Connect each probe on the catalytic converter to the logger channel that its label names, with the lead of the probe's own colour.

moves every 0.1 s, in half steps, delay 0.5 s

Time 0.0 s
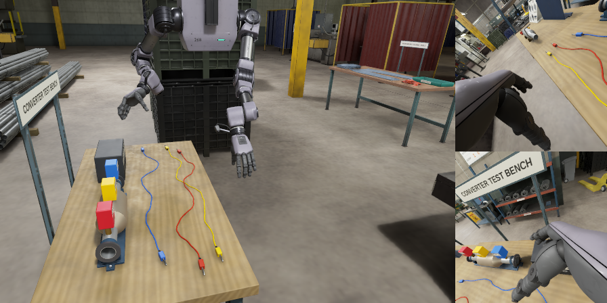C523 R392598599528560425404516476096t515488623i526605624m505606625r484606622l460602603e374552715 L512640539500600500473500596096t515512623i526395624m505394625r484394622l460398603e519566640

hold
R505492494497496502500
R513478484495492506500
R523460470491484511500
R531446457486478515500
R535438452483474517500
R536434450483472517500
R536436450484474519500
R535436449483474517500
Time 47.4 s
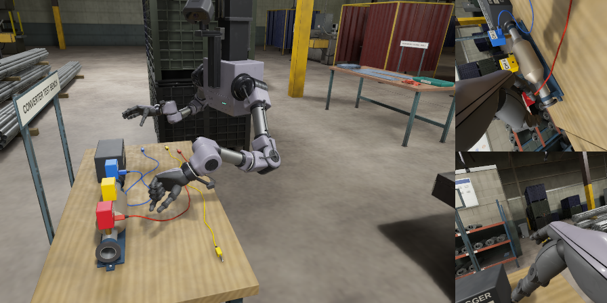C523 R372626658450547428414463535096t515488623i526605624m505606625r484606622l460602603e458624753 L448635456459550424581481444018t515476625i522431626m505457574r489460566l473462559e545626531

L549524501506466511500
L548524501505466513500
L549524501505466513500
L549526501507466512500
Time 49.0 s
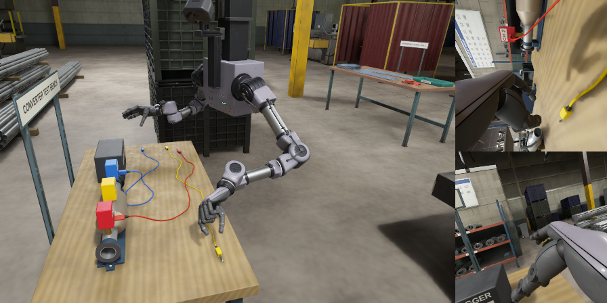C523 R371626658450547428414463535096t515488623i526605624m505606625r484606622l460602603e458624753 L492655456521561424592515537018t515476625i522431626m505457574r489460566l473462559e572627546

L503560486
L501572487
L500568494
L501542497
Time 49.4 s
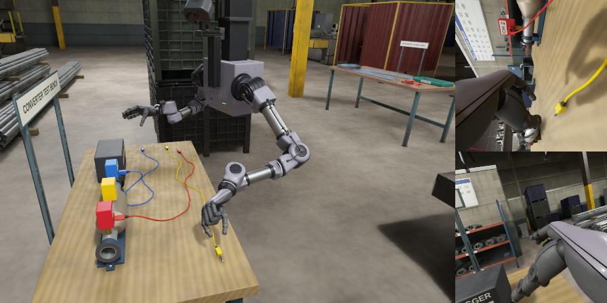C523 R371626658450547428414463535096t515488623i526605624m505606625r484606622l460602603e458624753 L493656456523562425590516541018t515476625i522431626m505457574r489460566l473462559e572627546

L502514499
hold
hold
Lt501497500i500502500
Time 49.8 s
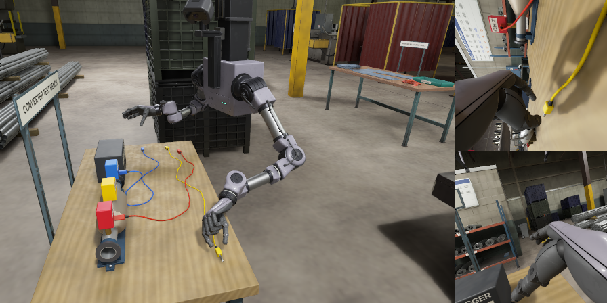C523 R371626659450547428414463536096t515488623i526605624m505606625r484606622l460602603e458624753 L494668454522563425590516540018t515476625i522431626m505457574r489460566l473462559e566635552

Lt501494500i500506500
Lt501494500
Lt501494500i500506500
Lt500495500i499506500
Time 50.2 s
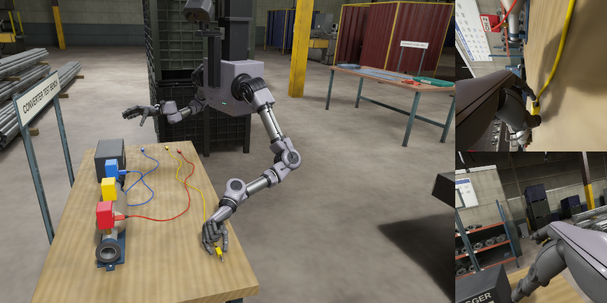C523 R371626658450547428414463536096t515488623i526605624m505606625r484606622l460602603e458624753 L494672454522563425590516540018t514476625i522431626m505457574r489460566l473462559e565636552

Lt500495500i499506500
Lt500495500i500506500
Lt500497499i499504499
Lt501491497i499509496m500500498r500500499l500500499
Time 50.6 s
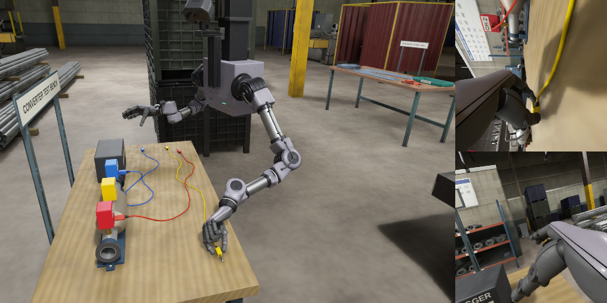C523 R372626658450547428414463535096t515488623i526605624m505606625r484606622l460602603e458624753 L494672454522563425590516540010t515471625i522436626m505457574r489460566l473462559e565636552

Lt502486495i499514494m500500497r500500497l500500497
L500498500t501491497i499508497m500500497
L500490500t502492497m500500497r500500497
L500482500m500500497r500500497l500500498
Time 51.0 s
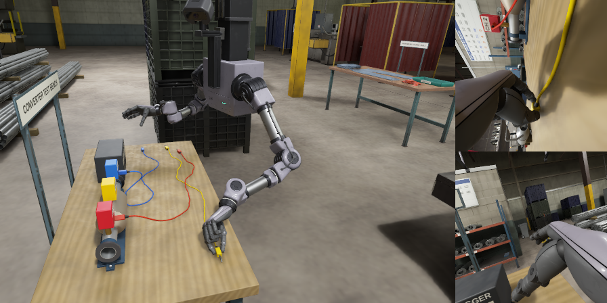C523 R371626658450547428414463535096t515488623i526605624m505606625r484606622l460602603e458624753 L494672454522563425590516540004t515467625i522440627m505457574r489460566l473462559e565636552

L499472498t503492498m500500497l500500498
L499462498m500500497r500500497l500500498
L500458500m500500497r500499497l500499498
L500460500
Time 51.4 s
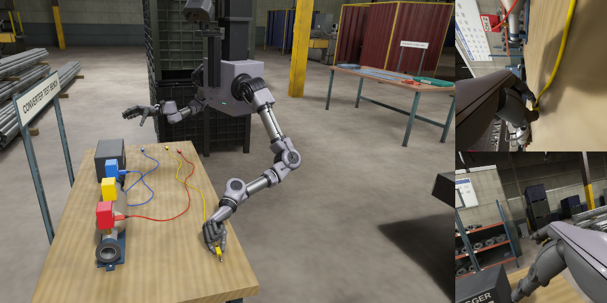C523 R371626658450547428414463535096t515488623i526605624m505606625r484606622l460602603e458624753 L494671454522563425590516540003t514466624i521441626m505457571r489460563l473462557e565636552

L500476500m500500497r500499498l500499498
L500492500
Lm500499498r500499498l500499498
hold
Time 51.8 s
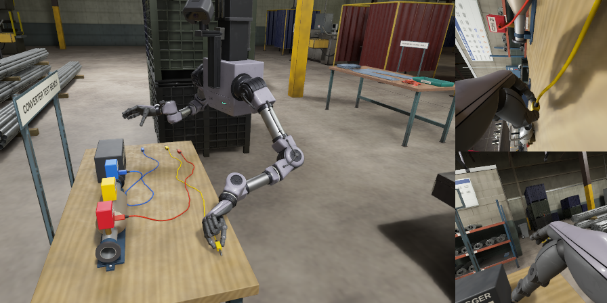C523 R371626658450547428414463535096t515488623i526605624m505606625r484606622l460602603e458624753 L494663454522563425590516540003t515467624i521441626m505457567r489460559l473462554e569631549

hold
L490494508499506498500
L477488517499516498500
L463480527499526496500
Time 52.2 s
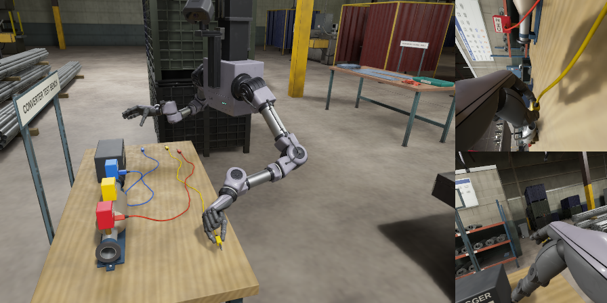C523 R371626658450547428414463535096t515488623i526605624m505606625r484606622l460602603e458624753 L494660454522563425590516540003t515467624i521441626m505457564r488459557l473461552e570629547

L456474532498532494500
L451472536498534494500
L450474536498534494500
L448478537498534494500
L450478536498536494500t502490498i499509497m500499499r500499500l500499500
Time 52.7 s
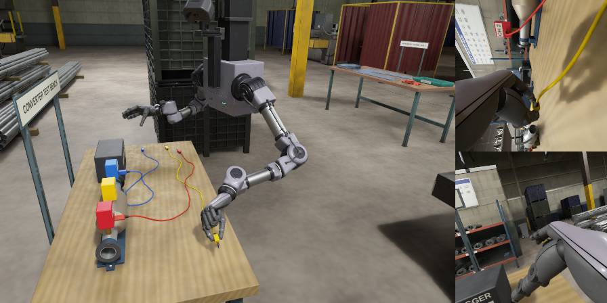C523 R371626658450547428414463535096t515488623i526605624m505606625r484606622l460602603e458624753 L490658456517562423593515532004t515467624i521441626m505456564r488458556l472460551e571628547

L450478536499536496500t502489497i499511496
L450480536499536496500t502487496i499513495
L449482534498536494500t503485495i499515494
L449482534498536494500t503484494i498517493
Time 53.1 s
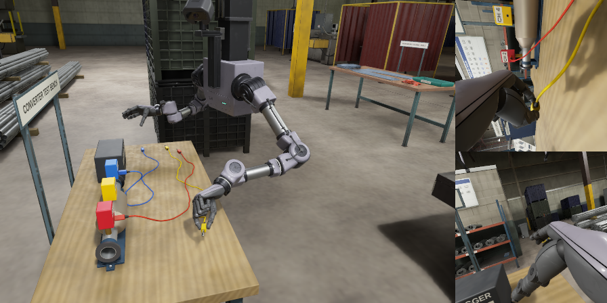C523 R372626658450547428414463536096t515488623i526605624m505606625r484606622l460602603e458624753 L479653464500560420599511508004t515467624i521441626m505456564r488458556l472460551e572626545

L449484534500534494500t504482494i499518492
L451486534500534494500
L449488534498536494500
L449490534498536494500
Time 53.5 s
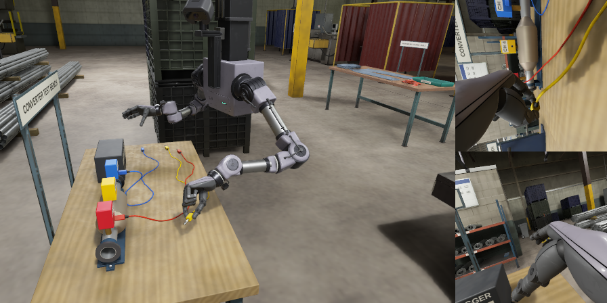C523 R372626658450547428414463536096t515488623i526605624m505606625r484606622l460602603e458624753 L467648472481559421598507481003t514466624i521441626m505455563r488457556l472460551e570626543

L449490534498536494500
L449490534498536494500
L448492532498536494500
L448494532500536494500
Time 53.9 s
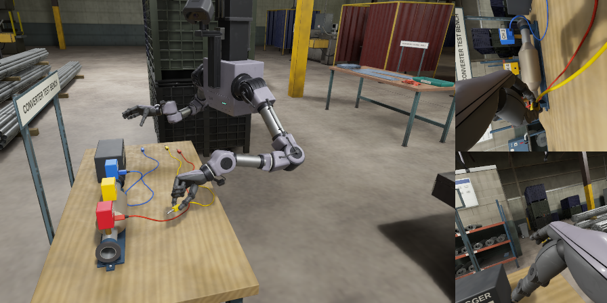C523 R371626658450547428414463536096t515488623i526605624m505606625r484606622l460602603e458624753 L457645479466559427592503460003t514466624i521442625m505455563r488457556l472460551e565628541

L449494534500536494500
L448494532498536494500
L448494532498534494500
L448494532498534494500
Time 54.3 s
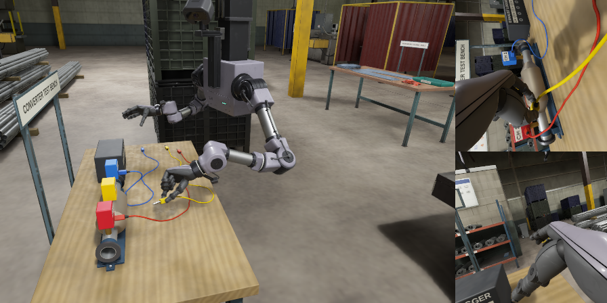C523 R372626658450547428414463536096t515488623i526605624m505606625r484606622l460602603e458624753 L444643487448559438576497435003t514466624i521442625m505455563r488457556l472460551e551633540

L458496524498526494500
L470496518499520496500t505485495i499515494
L485498510t505491497i499510496l500500499
Lt504492498i499508497
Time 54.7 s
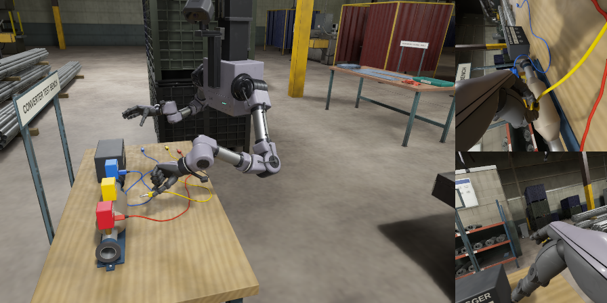C523 R372626658450547428414463536096t515488623i526605624m505606625r484606622l460602603e458624753 L432642495436561453555493417003t514466624i521442625m505455563r488457556l472460551e534636540

L501500502502500499500
L502500499
hold
hold
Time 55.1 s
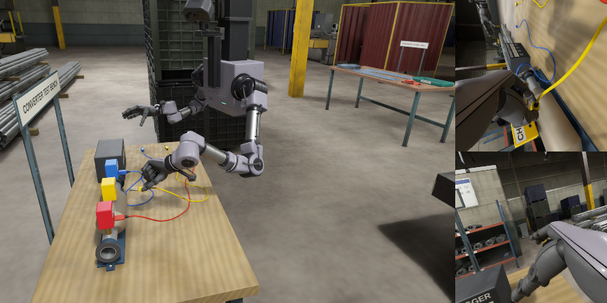C523 R371626658450547428414463536096t515488623i526605624m505606625r484606622l460602603e458624753 L424641501430562464539491408003t514466624i521442625m505455563r488457556l472460551e523637541

hold
L488496485499498498500
L474494471499496498500
L465492470
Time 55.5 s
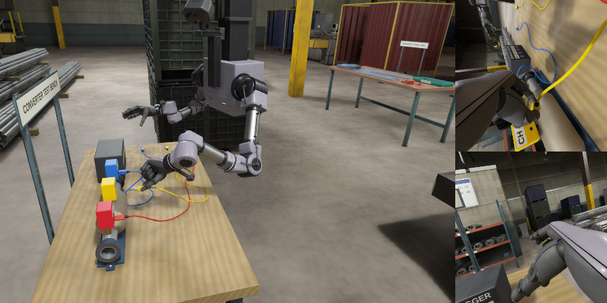C523 R371626658450547428414463536096t515488623i526605624m505606625r484606622l460602603e458624753 L424641501430562465539491408004t516467624i521441625m505455563r488457556l472460550e523637541

L464496477
L479498489l500500501
hold
L500500500t501491497
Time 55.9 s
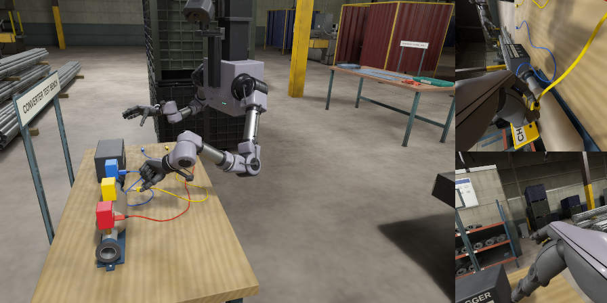C523 R372626659450547428414463536096t515488623i526605624m505606625r484606622l460602603e458624753 L421640498431563464540491409004t516467624i521441625m505455563r488457556l472460550e518636540

L500500500
hold
L497498499500498500500
L497498497
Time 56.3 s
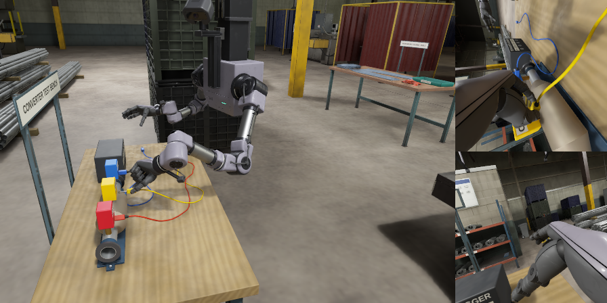C523 R371626658450547428414463536096t515488623i526605624m505606625r484606622l460602603e458624753 L416640495432563463540491409004t516467624i521441625m505455563r488457556l472460551e512634540

L493498498
L490500497
L490500497
L490500497
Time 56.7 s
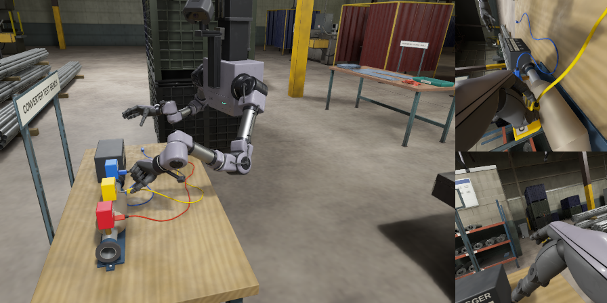C523 R371626658450547428414463535096t515488623i526605624m505606625r484606622l460602603e458624753 L416640495432563463541491409004t515467624i521441625m505455563r488457556l472460551e511634540

L490500497
L490500497
L490500497
L489500498
